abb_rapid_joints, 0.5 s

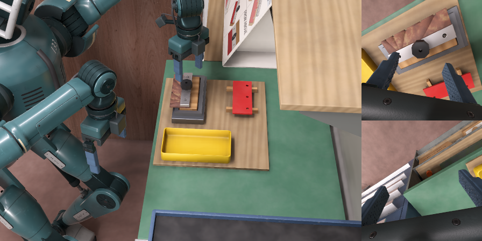R joints 121 39 -94 107 -62 98 -112, 392 -141 162, 0 0 -100, 0 100 0, 110. L joints 124 51 -106 105 -67 95 -148, 425 235 126, 0 -1 -100, 33 94 -1, 69. Torso joints 253. Base. Camera 895 -820 1049, -31 65 -69, 91 41 -2
T_ROB_R: MoveAbsJ [121.1,39.3,-93.7,106.5,-62.3,98.3,-111.5], vmax, fine, tool0;
T_ROB_R: g_MoveTo 110.0;
T_ROB_L: MoveAbsJ [124.1,51.4,-106.4,105.1,-66.9,94.7,-147.8], vmax, fine, tool0;
T_ROB_L: g_MoveTo 68.6;
Set_torso [252.8];
Set_base [0.0,0.0,0.0];

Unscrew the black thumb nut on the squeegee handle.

T_ROB_L: MoveAbsJ [123.6,51.5,-106.3,105.4,-67.1,94.6,-149.3], vmax, fine, tool0;
T_ROB_L: g_MoveTo 49.7;
Set_base [-0.1,0.1,0.0];
